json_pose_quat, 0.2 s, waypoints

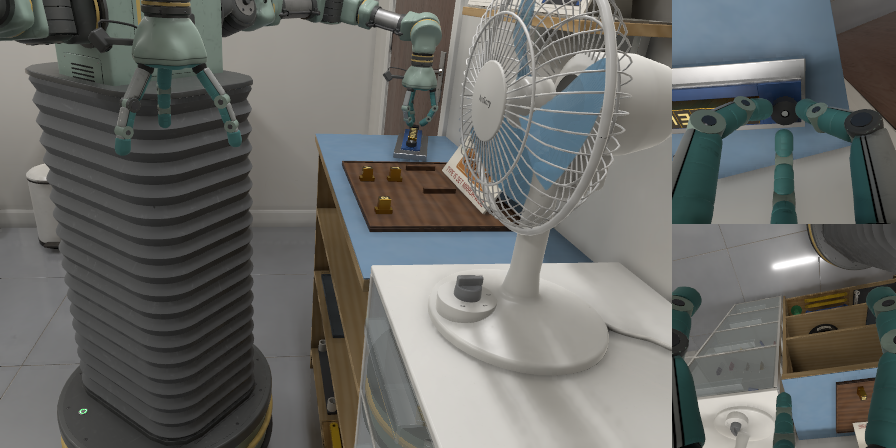R 384 -239 199, 0 0 -100, 0 100 0, 142, tips 0 -82 147, 71 41 147, -71 41 147. L 332 649 62, 0 0 -100, -76 65 0, 25, tips 0 20 147, 18 -10 147, -18 -10 146. Base. Camera 950 -710 391, -49 77 -41, 83 55 5
{"right": {"position": [0.384, -0.239, 0.199], "rotation": [0.001, 0.000, -1.000, 0.000], "gripper": 0.142, "thumb": [0.000, -0.082, 0.147], "index": [0.071, 0.041, 0.147], "middle": [-0.071, 0.041, 0.147]}, "left": {"position": [0.332, 0.649, 0.062], "rotation": [0.000, -0.418, 0.908, -0.001], "gripper": 0.025, "thumb": [0.000, 0.020, 0.147], "index": [0.018, -0.010, 0.147], "middle": [-0.018, -0.010, 0.146]}, "base": [0.000, 0.000, 0.000]}

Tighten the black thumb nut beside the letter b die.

{"left": {"position": [0.332, 0.650, 0.062], "rotation": [0.000, -0.691, 0.723, -0.001], "middle": [-0.017, -0.010, 0.146]}}
